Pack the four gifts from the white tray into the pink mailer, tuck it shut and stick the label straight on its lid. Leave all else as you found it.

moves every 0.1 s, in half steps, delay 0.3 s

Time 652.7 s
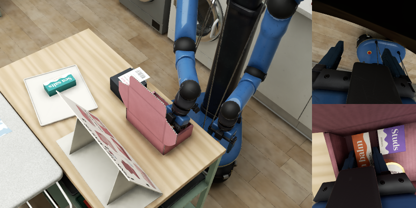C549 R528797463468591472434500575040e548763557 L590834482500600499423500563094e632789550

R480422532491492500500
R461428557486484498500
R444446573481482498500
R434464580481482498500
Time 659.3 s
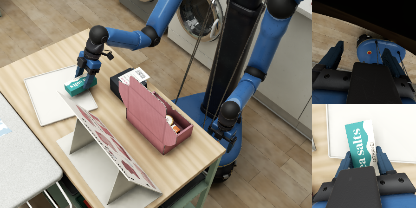C549 R440789522468591474437500578055e512773585 L590834482500600499423500563094e632789550

R501464502e501466502 L501466502e501464502
R501456502e500460500 L501456502e500460500
R501446502e498456496 L503448501e499460498
R501450502e499458498 L502454499e500460500
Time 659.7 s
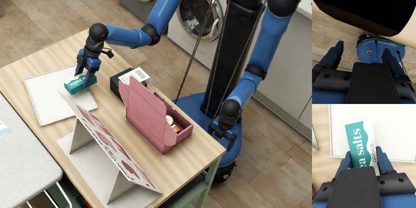C549 R440784522468591474437500578055e511768585 L590829482500600499423500563094e631784550

R500456500e500460500 L500458500e500460500
R502458499e500460500 L500458500e500460500
R502460499e502460499 L500460500e500460500
R500460500e500460500 L500460500e501460502
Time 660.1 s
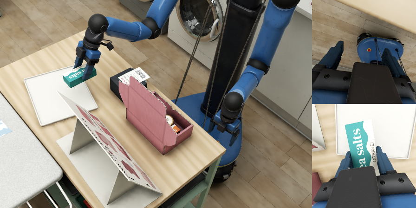C549 R440773522468591474437500578055e511759585 L590818482500600499423500563094e631775549

R501458502e500460500 L501460502e501460502
R501456502e500460500 L501460502e501460502
R500458500e500460500 L500460500e500460500
R500460500e500460500 L500462500e500460500
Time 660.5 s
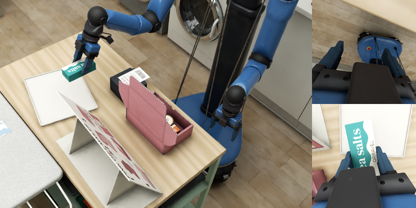C549 R440764522468591474437500578055e511750585 L590809482500600499423500563094e631766549

R501458502e500460500 L500460500e501460502
R503456501e500460500 L503458501e501460502
R502458499e500460500 L503460501e500460500
R500458500e500460500 L500462500e500460500
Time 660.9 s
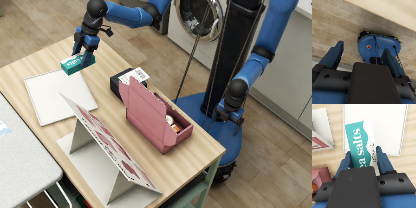C549 R440755522468591474437500578055e511741585 L590800482500600499423500563094e631757549

R501464502e503462501 L500466500e501460502
R501476502e504468505 L500476500e502464504
R500488500 L501488502
hold
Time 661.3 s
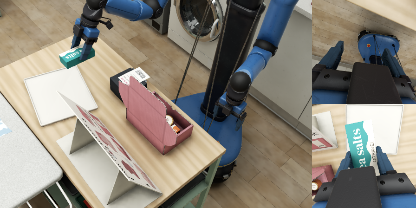C549 R440747522468591474437500578055e511732585 L590792482500600499423500563094e631748549

L500498500
hold
hold
R503496501
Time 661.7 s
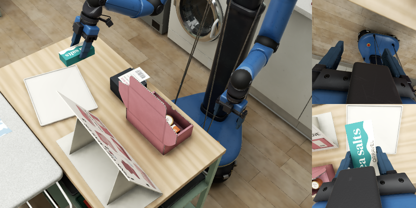C549 R440746522468591474437500578055e512730585 L590791482500600499423500563094e632746550

B499504497
B498513492
B496524485
B495534479
B494541475
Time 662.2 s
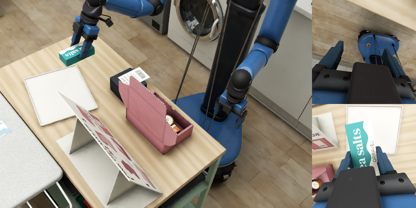C549 R441746523468591474437500578055e514730585 L590790482500600499423500564094e633746548

B493545473
B493546471
B494544472
B495539475
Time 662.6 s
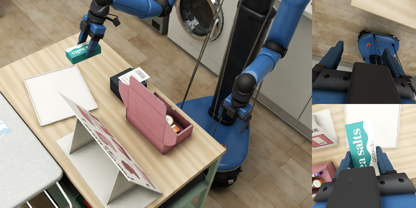C549 R450745526466591476443500582055e528730583 L596790474500600499428500569094e644746537

B495531481
B497521487
B499509494
hold
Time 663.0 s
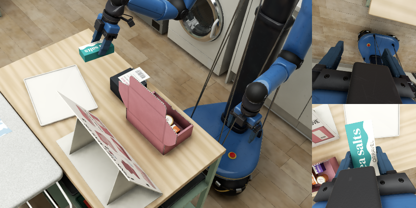C549 R461745528464591479450500586055e541730579 L602790465499600500433500575094e654746525

hold
hold
hold
R505494497
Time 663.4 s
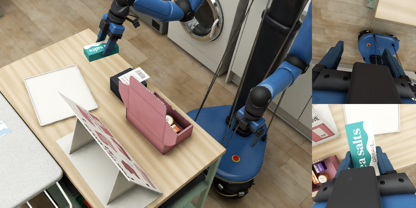C549 R463745528463591480451500587055e543730579 L603791463499600500435500576094e655746523

hold
hold
hold
hold
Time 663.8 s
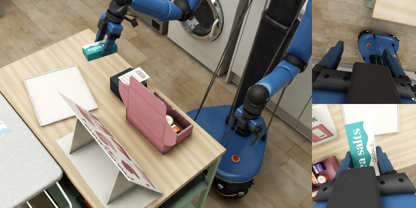C549 R462745529464591479451500587055e543730579 L603790463500600500435500576094e655746523

R513504498500498500500
R530510492502498499500
R554518487504496498500
R571524482505492497500
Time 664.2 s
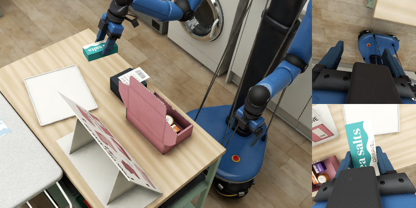C549 R462746529464591479451500587055e544730579 L603790463500600499435500576094e655746523

R584532477505490497500
R591538472505490497500
R592542465505490497500
R586542457504490500500
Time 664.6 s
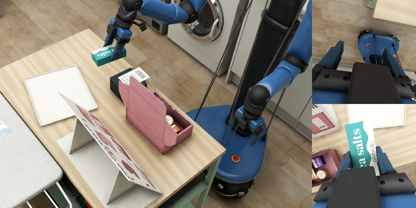C549 R475751525466592481447498585055e553735580 L603790463500600500435500576094e655746523

R580542444501492502500
R571544435498492501500
R562546426496492500500
R554546423492492502500
